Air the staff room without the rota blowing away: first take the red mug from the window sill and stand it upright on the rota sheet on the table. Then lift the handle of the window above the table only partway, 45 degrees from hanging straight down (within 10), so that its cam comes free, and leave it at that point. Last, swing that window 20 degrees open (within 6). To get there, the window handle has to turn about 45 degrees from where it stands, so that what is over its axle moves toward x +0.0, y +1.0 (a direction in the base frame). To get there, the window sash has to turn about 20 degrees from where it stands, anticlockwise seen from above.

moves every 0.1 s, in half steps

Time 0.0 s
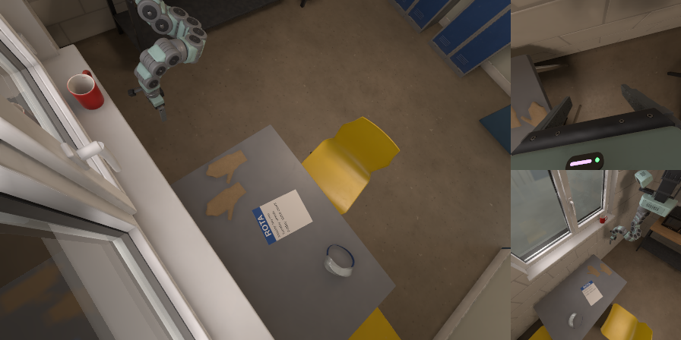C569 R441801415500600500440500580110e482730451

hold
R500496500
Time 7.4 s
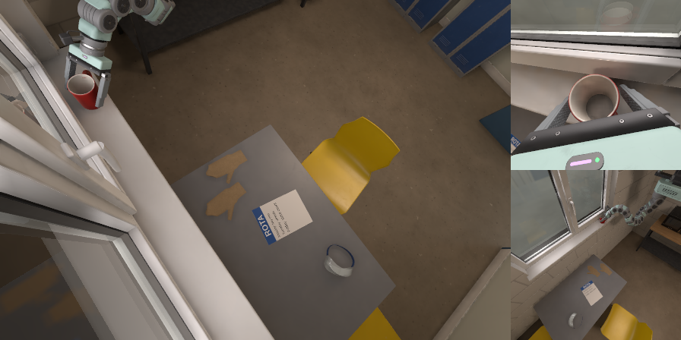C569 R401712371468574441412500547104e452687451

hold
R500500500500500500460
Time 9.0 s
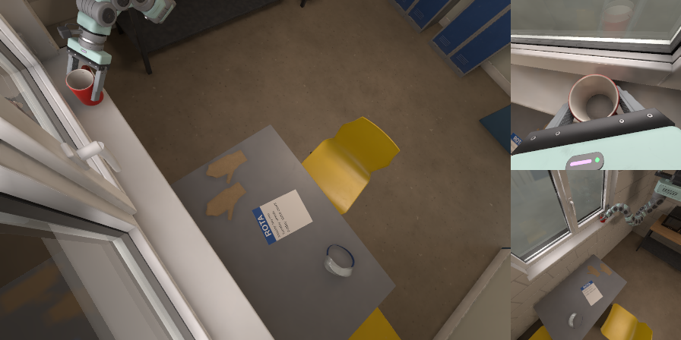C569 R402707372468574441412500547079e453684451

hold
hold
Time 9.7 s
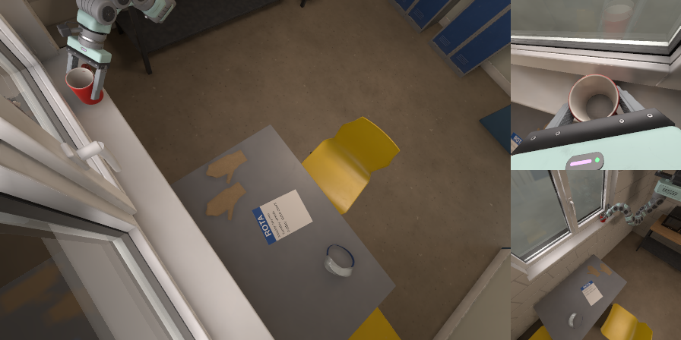C569 R402707372468574441412500547079e453683451

hold
hold
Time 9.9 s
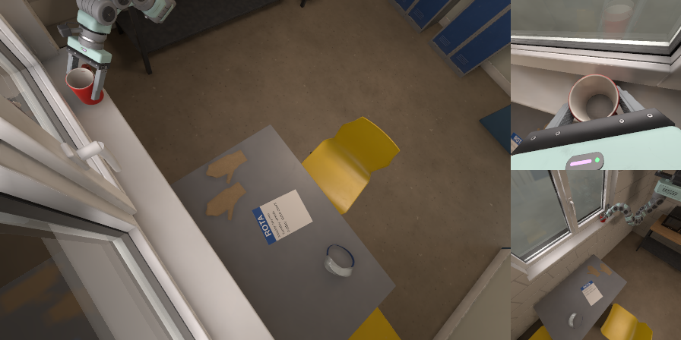C569 R402707372468574441412500547079e453683451

B500502500
B498505500
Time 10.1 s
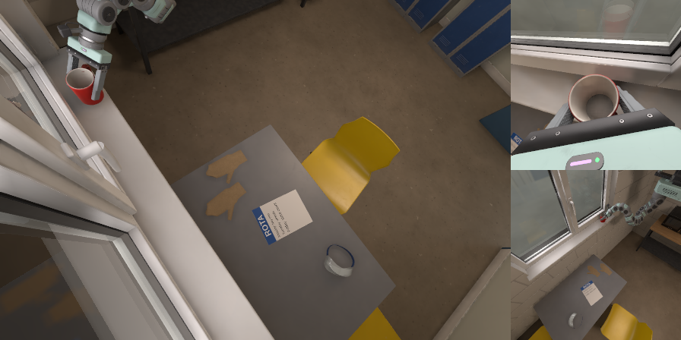C569 R402707372468574441412500547079e453683450

B496509500
B493513500
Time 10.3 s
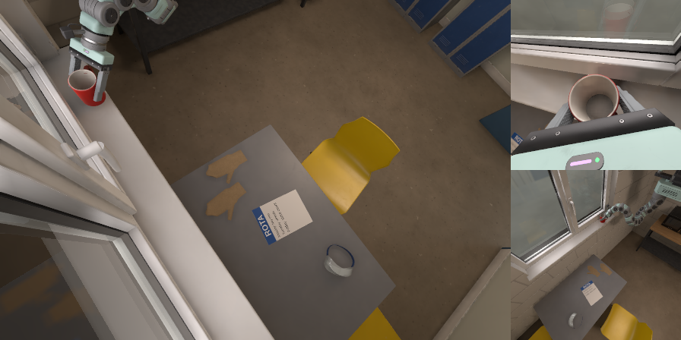C569 R404707371468574441412500547079e455683449

B491518500
B489523500
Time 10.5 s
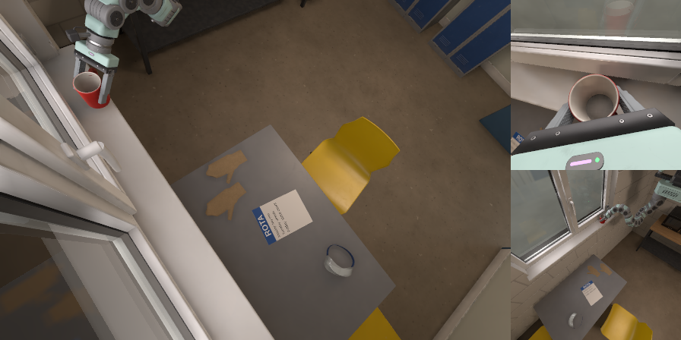C569 R409707369468574441412500547079e459683448

B488527500
R500498500 B486531501
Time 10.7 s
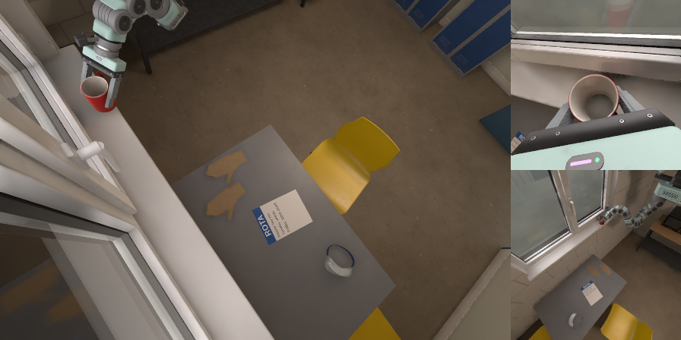C569 R415707365468574441412500547079e464683445

B483535501
B481539500
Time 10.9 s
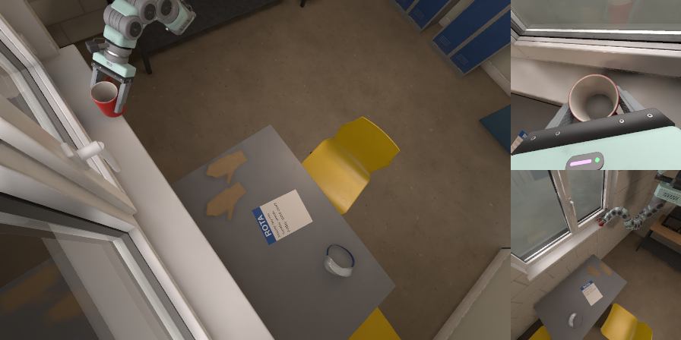C569 R423707361468574441412500547079e472683441

B480543500
B478546500
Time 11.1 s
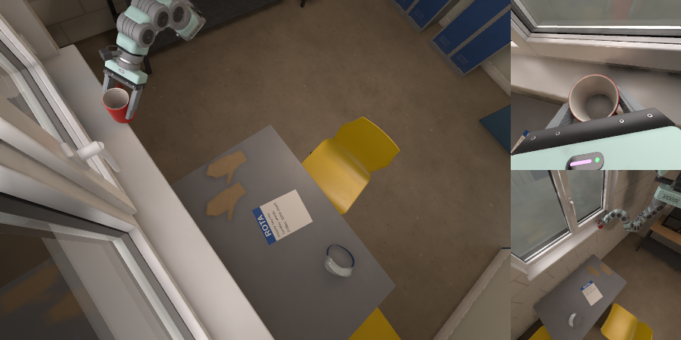C569 R432706356468574441412500547079e481683436

B476550501
B475553501
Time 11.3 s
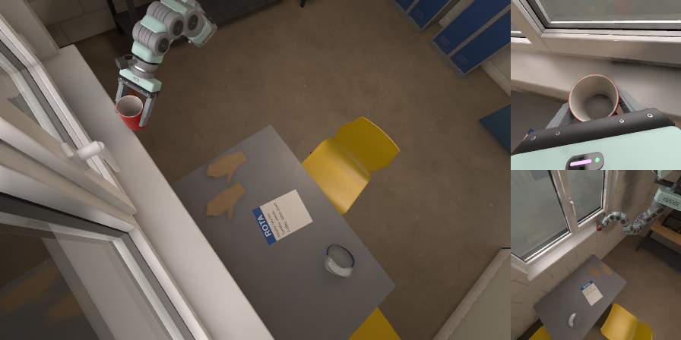C569 R440707352468574441412500547079e492683430

B474555500
B473557500
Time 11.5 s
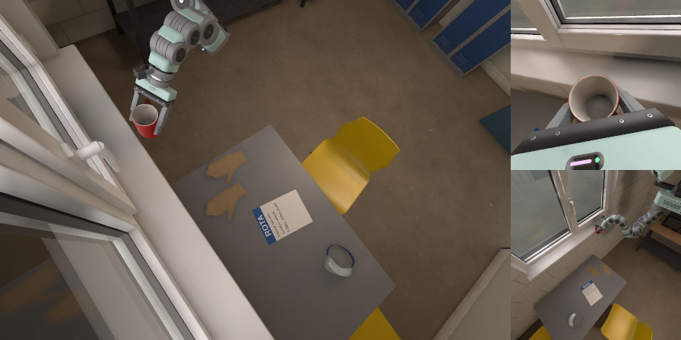C569 R455707344468574441412500547079e503683424

B471560501
B470562501
